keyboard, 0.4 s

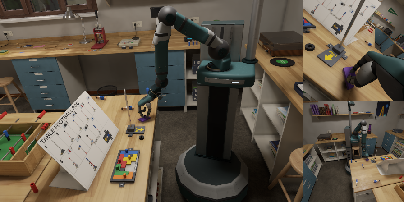R -108 773 1128, -1 99 -15, -100 0 6, 3, tips 15 33 124, 16 58 125, 6 44 70. Base. Camera 1608, -5 51 86, 100 9 0

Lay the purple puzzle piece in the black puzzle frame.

> r10 s1 i5 q6 x3
